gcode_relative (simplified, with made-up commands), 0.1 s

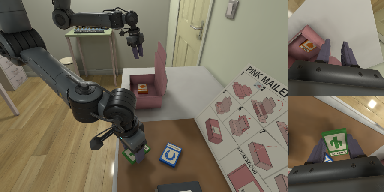R 307 -388 58, 12 9 -99, -60 80 0, 54. L 370 204 155, 17 -1 -98, 72 68 12, 30. Base. Camera 308 -689 495, 9 81 -58, 99 -10 0

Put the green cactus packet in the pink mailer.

T1 G91 G1 X4.9 Y20.4 Z5.4 A0.0 B-0.1 C-2.4 S52.2
